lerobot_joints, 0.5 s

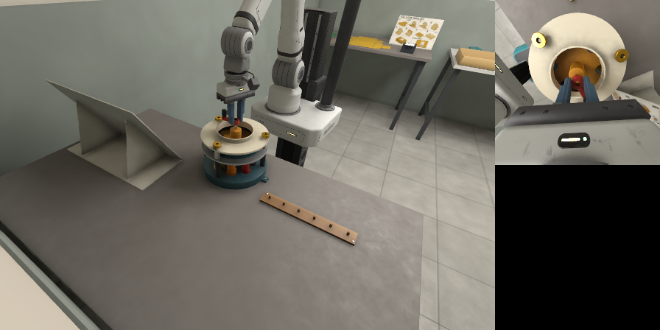R joints -5 7 125 0 48 -70, 448 31 204, 0 0 -100, 96 -26 0, 23. Torso joints 485. Base. Camera 993 458 578, -64 -44 -63, -59 80 5
{"j1.pos": -4.7, "j2.pos": 7.4, "j3.pos": 124.6, "j4.pos": -0.4, "j5.pos": 48.0, "j6.pos": -69.9, "grip.pos": 21, "t1.pos": 484.8, "forward.pos": 0.0, "left.pos": 0.0, "turn_left.pos": 0.0}

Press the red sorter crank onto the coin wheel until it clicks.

{"j1.pos": -4.8, "j2.pos": 8.0, "j3.pos": 125.0, "j4.pos": -0.4, "j5.pos": 47.0, "j6.pos": -69.7, "grip.pos": 0, "t1.pos": 484.8, "forward.pos": 0.0, "left.pos": 0.0, "turn_left.pos": 0.0}
